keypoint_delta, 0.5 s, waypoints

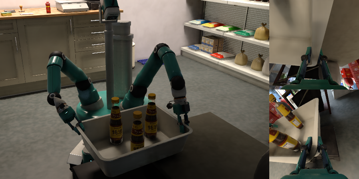R -258 726 1206, 67 43 -61, -75 42 -52, 18. L 254 733 1230, 16 92 -37, 87 5 50, 18. Camera 863, 0 39 92, 100 -1 0

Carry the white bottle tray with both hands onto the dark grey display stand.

R664492576500500505529486520 L657493593498496498529501514
